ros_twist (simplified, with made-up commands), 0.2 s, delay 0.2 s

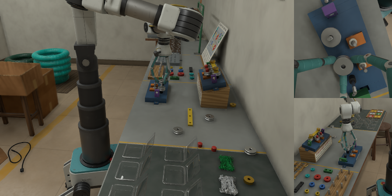R 387 39 71, -1 1 -100, -34 94 1, 34, tips 0 -22 199, 20 12 199, -20 13 199. Base. Camera 102 -1157 544, 15 89 -42, 99 -16 0

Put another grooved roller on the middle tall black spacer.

twist: {linear: {x: 0.000, y: 0.000, z: 0.000}, angular: {x: 0.00, y: 0.00, z: 0.00}}
gripper: {position: 0.019}
thumb: {thumb_x: 0.000, thumb_y: 0.000, thumb_z: 0.000}
index: {index_x: 0.000, index_y: 0.000, index_z: 0.000}
middle: {middle_x: 0.000, middle_y: 0.000, middle_z: 0.000}
cmd_vel: {linear: {x: 0.000, y: 0.000}, angular: {z: 0.00}}
